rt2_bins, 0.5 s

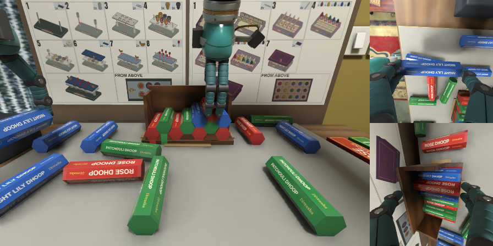R 581 -60 125, 40 0 -92, -92 0 -40, 118, tips 0 -68 146, 12 67 147, -12 67 146. L 407 245 114, 0 0 -100, 100 -1 0, 110, tips 0 64 146, 12 -63 147, -12 -63 147. Base. Head 0 21. Camera 194 0 192, 94 0 -35, 0 -100 0

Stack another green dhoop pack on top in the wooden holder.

0 74 106 132 128 150 128 15 128 127 128 128 129 128 128 129 128 172 62 170 128 127 130 63 128 128 128 128 128 128 128 128 128 128 128 128 128 128
